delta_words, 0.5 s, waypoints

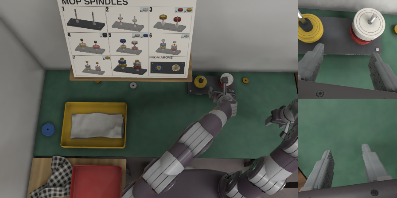R 544 1156 281, 0 100 -1, -98 0 19, 49. L 326 1187 444, 10 79 60, 99 0 -16, 78. Base. Camera 1287, 0 95 32, 100 1 0

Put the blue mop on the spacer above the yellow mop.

R right 0 L left 195 down 8 near 44 ccw 18 tipleft 1 B500500500
